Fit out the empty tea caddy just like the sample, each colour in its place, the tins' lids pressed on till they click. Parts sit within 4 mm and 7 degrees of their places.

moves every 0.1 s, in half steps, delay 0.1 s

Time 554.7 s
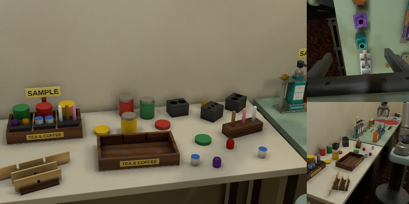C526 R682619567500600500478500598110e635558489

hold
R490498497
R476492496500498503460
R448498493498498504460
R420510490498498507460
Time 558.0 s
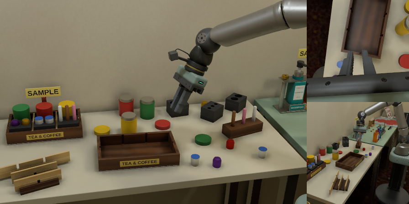C526 R515651543460589480460502592018e612564509

R396520488496496508500
R393522488497496510500e441542547
R395522484497498510500e438546541
R396520485497498510500
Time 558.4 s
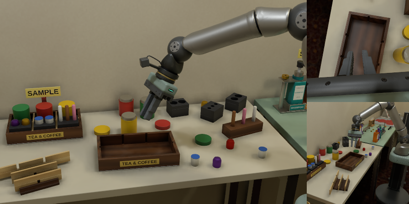C526 R491656539455586476457502590018e598573520

R395520487499498508500
R395520487499496508500
R395522487497496510500
R396522488497498510500
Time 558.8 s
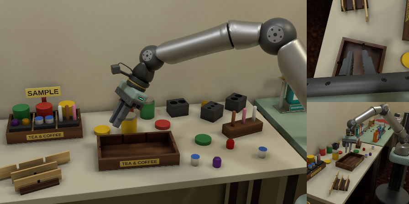C526 R468660536450583474455502589018e582585525

R396520485497498510500
R396520485497498510500
R411518491498498507500
R433512492499498506500
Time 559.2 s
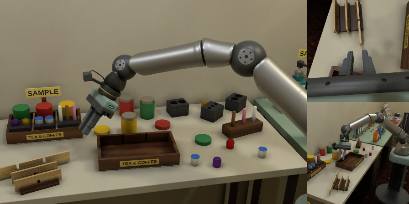C526 R445665532446579470453501588018e565601526

R461506496
R484502500
hold
hold
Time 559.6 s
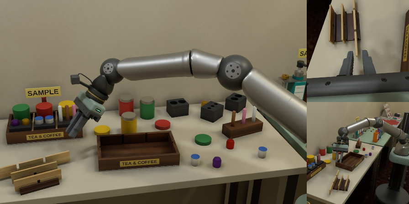C526 R438666531445578470453500588018e557610523

R496502498500500500506
R479512486498500504500
R460524473498500507500
R444534462496502508500
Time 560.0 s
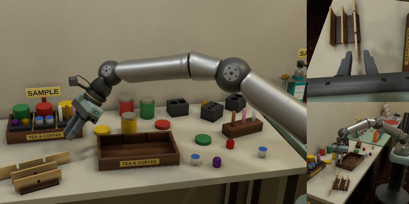C526 R435668529443576469453500588024e555612523

R438540460495502509500
R448544467
R461542477
R472534484
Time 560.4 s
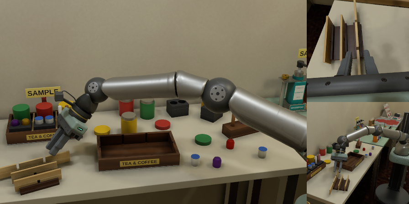C526 R423677522440573468453500588024e546625518

R478528489
R488514494
R496506498
hold
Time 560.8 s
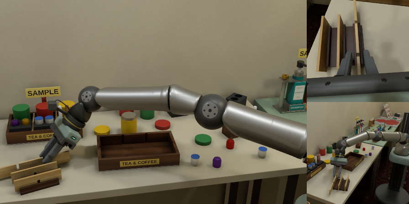C526 R419682520440573468453500588024e541635513

R501500502498500501476
hold
hold
hold
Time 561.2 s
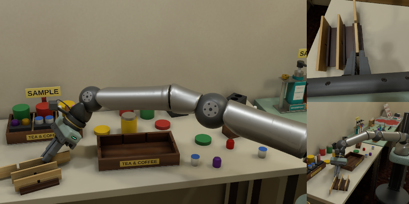C526 R419682520439572468453500588005e542635514

hold
hold
R500476500
R500452500
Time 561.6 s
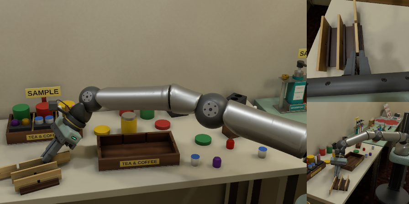C526 R419681520439573467453501588005e542635514

R503434500501502502500
R508434504500506500500
R527448512500508500500
R544472514500506500500
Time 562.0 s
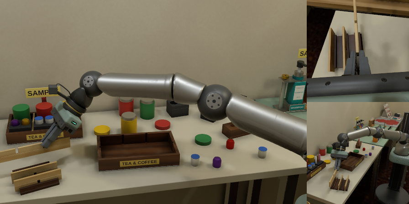C526 R421668520438572469456500590005e543628513

R555478515500508500500
R571486518500510500500
R593494523500510500500
R604500527499510498500
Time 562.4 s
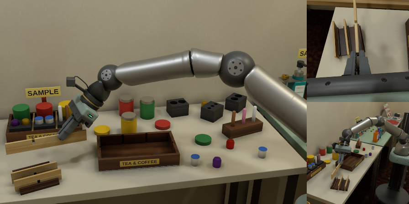C526 R435664524436572474462499593005e557606520

R604502525499510498500
R602502526500512497500
R604500527500512497500
R602500526499510498500
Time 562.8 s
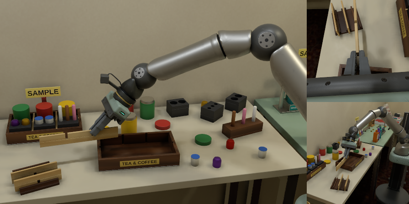C526 R458664530434572480471499596005e577589525

R602500526499510498500
R601498527500512500500
R601498527500512500500
R597504525499510498500
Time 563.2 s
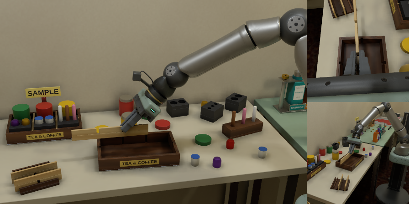C526 R481663536432572487480499598005e595578526

R587510523499510498500
R558524518500508500500
R527538509500504500500
R510532503
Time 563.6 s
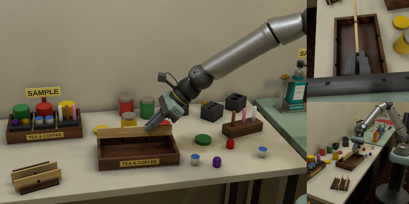C526 R497667541432572491487500599005e610574527

R503514500
R500504500
hold
hold
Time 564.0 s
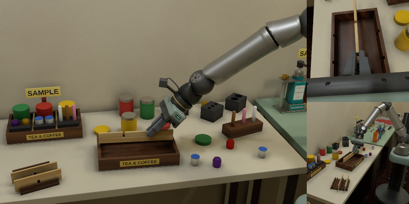C526 R497670541432572491487500599005e610576530

R500502500
R502504499
R503508498500496500500
R503510498
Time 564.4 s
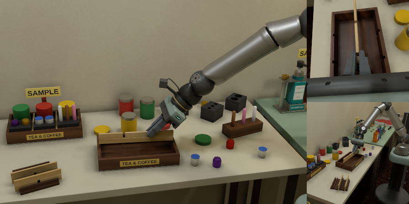C526 R497671541432572491487500599005e610576530

R502510499500498500500
R500508497
R500504500
R501502502
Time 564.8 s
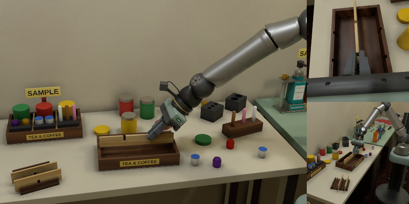C526 R498673540432573490485500599005e610577532

hold
R500502503
hold
R498500501
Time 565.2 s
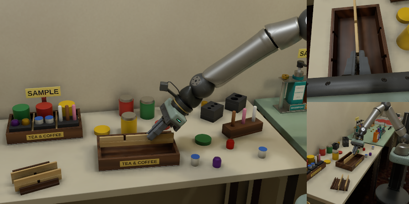C526 R498673541432573490485500599005e610578532

R497500500
R497502500
R499502498
R500502497
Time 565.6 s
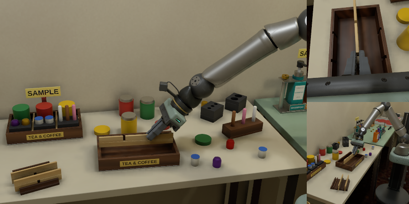C526 R497673541432572490485500599005e610578533

hold
R502504499
R502508499
R500510500
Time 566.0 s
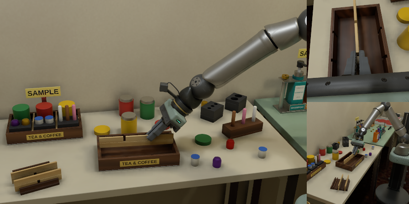C526 R498674541432572490485500599005e610578533

R498510501
R500510500
R501510502
R500512500
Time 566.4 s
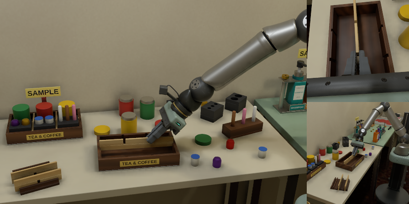C526 R498676541432573490485500599005e609579534

R500512500
R500512500
R500510500
R500510500
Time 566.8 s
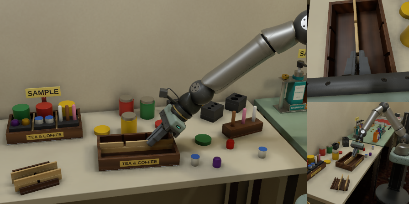C526 R498679541432573490485500599005e608581536

R500510500
R500512500
R500512500
hold
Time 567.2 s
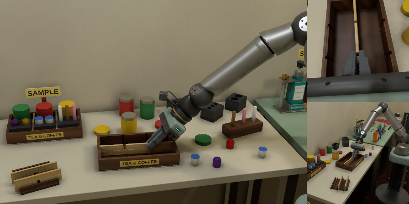C526 R498681541432573490485500599005e608582537

R500502500
R500500500
hold
hold
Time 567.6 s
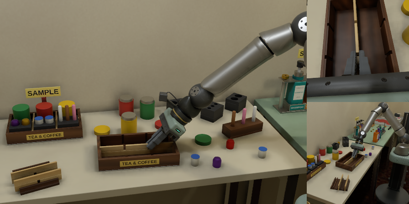C526 R498682541432573490485500599005e608583538

hold
hold
hold
R500500500500500500510
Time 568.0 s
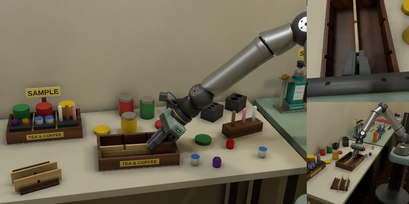C526 R498682541432573490485500599005e608583538

R500500500500500500508
hold
hold
hold
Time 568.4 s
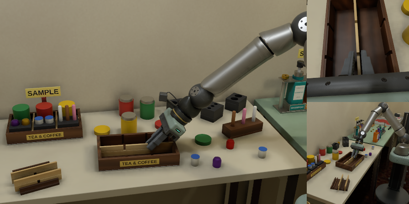C526 R498682541432573490485500599013e608583538

hold
hold
hold
hold
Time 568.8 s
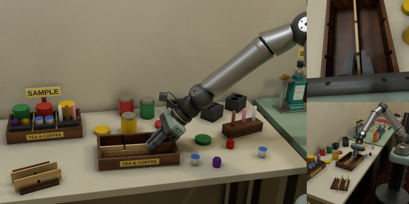C526 R498682541432573490485500599013e608583538

R499472498500496497500
R493446495501494494500
R471436482504490492500
R445442470504486489505
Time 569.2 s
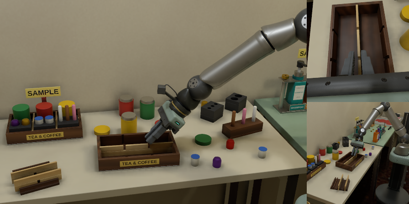C526 R496674540434575488482500598013e607579533

R424460456504486489500
R412482450504488489500
R406494447503488490500
R406494447503488490500
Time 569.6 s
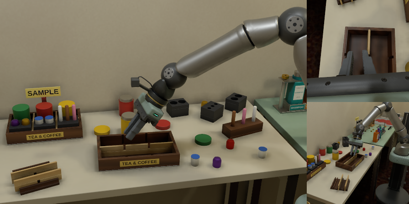C526 R479667530443580484471499596018e593576522

R409494450503490490500
R408496448505490491500
R408496448505488491500
R408494448504488492500
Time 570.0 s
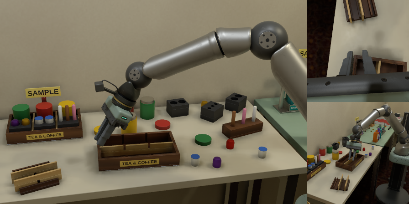C526 R458666518451585481463499593018e574584515

R406494450502488493500
R410494451504490492500
R428494460502492493500
R448494473500494497500
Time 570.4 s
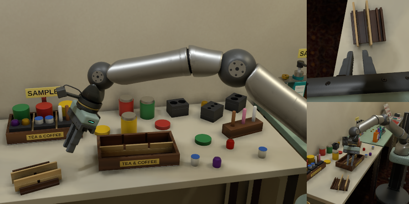C526 R439665507459589479455500589018e554601507

R473496488
hold
R498496501
hold
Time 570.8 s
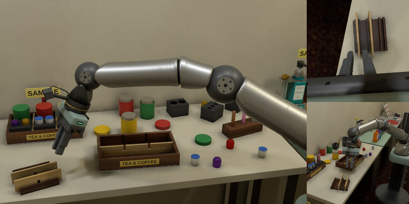C526 R434664505460589478453500588018e547610503

hold
R491520495
R481542489
R476552489502500499500
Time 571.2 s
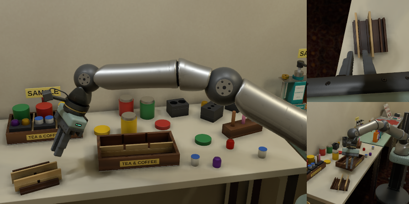C526 R432667504460589478453500588018e546612503

R477548490
R477550487
R478546489
R483536491
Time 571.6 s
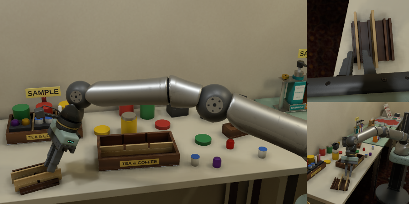C526 R427678501460589479453500588018e540622500

R487526493
R493514498
hold
hold
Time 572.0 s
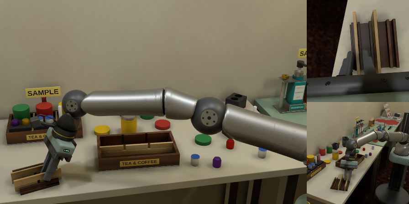C526 R425683500460589479453500588018e537631498

R500500500500500500482
hold
hold
hold
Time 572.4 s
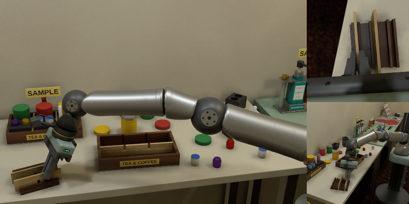C526 R425683500460589479453500588005e537631498

hold
hold
R502476499
R503452500
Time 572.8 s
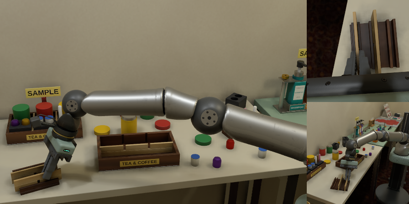C526 R425682500460589479453500588005e537631498

R507442505500496500500
R516448513500488500500
R538452531500478500500
R560454549500468500500
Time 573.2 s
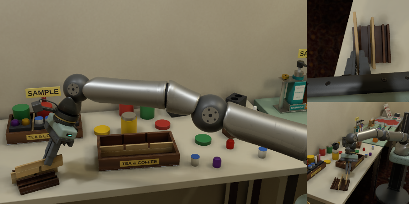C526 R427671502462589477447500585005e538629498

R573456560500464500500
R579456560499462498500
R580454562499462498500
R577454561500462500500
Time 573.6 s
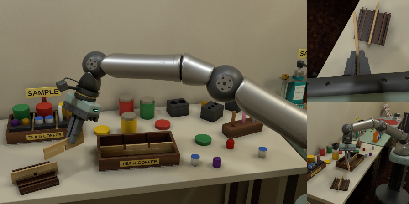C526 R444660515469589467426500568005e548613511

R575454563500464500500
R578454563499464498500
R578456563499462498500
R575458563500462500500
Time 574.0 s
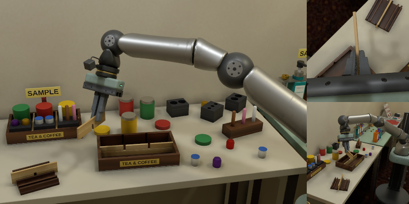C526 R461650529480589459410500544005e556607520

R569474558500462500500
R561492548499462498500
R542528533500462497500
R526562520502462499500
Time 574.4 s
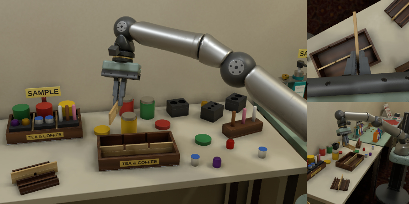C526 R475646541492589455401499516005e559609526

R513590507500464500500
R508600504500466500500
R503586500500474500500
R500564500502486499500
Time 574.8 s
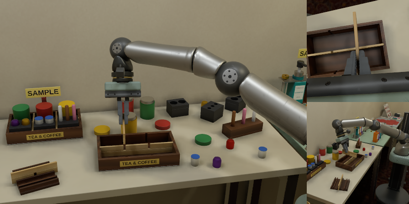C526 R478665543505589454401500489005e557617529

R500534500
R500514500500498500500
R500504500
hold
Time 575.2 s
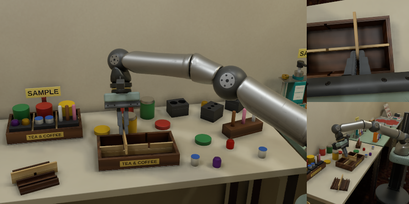C526 R478672543507589455401500485005e555621529

R500500500
hold
hold
R500502500
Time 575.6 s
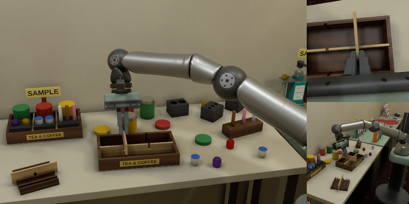C526 R478672542507589455401500485005e556621529

R501506502
R501508502
R500510500
R500512500
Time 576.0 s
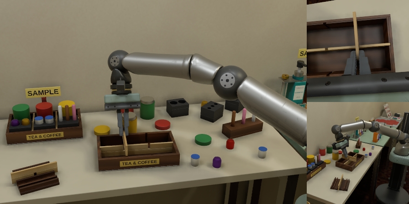C526 R478673543507589455401500485005e556621530

R500512500
R500510500
R500510500
R500512500
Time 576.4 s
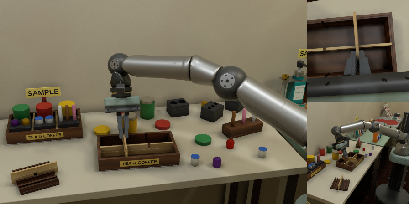C526 R478676543507589455401500485005e556621530

R500512500
R500510500
R500510500
R500512500
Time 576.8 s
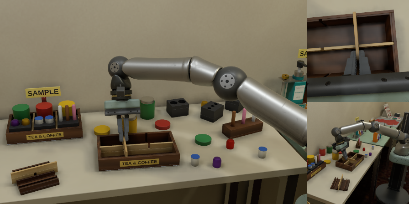C526 R478678543507589455401500485005e556622531

R500512500
R500510500
R500510500
R500510500
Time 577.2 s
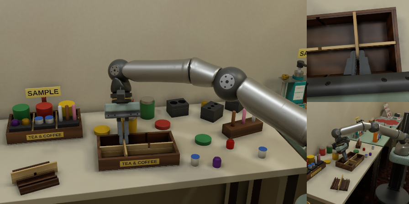C526 R478681543507589455401500485005e556622531

R500510500
R500508500
hold
hold
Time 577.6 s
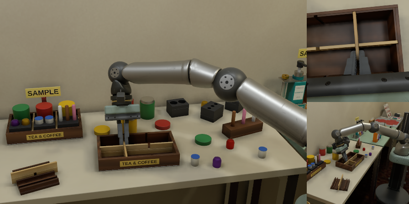C526 R478683543507589455401500485005e556623531

R500502500500500500510
R500502500500500500509
R500500500
hold
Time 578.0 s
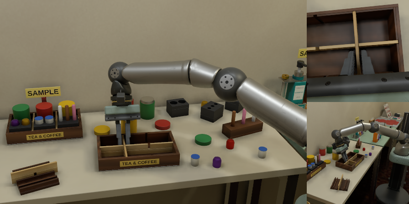C526 R478683543507589455401500485014e556623531

hold
hold
R499474498498510501500
R497448500497522500500
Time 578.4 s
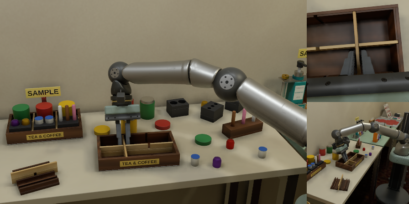C526 R478682542507589455401500486014e556623531

R497428500497528500500e526462507
R496422498496532501500
R497414500496534501500
R494416499496536501500
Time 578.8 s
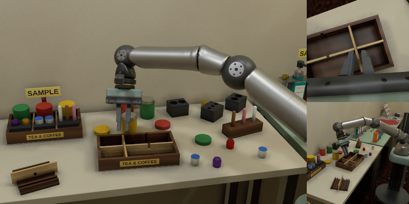C526 R478666542495588452400499509014e562614533

R488430494496536501500
R478444489496536501500
R464468480494534502500
R455488472494534502510
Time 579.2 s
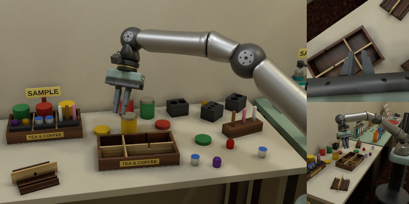C526 R474652541481586453407499536014e567604531

R444508465496534501500
R434520458497534502500
R430530456497536502500
R431530458497536502500
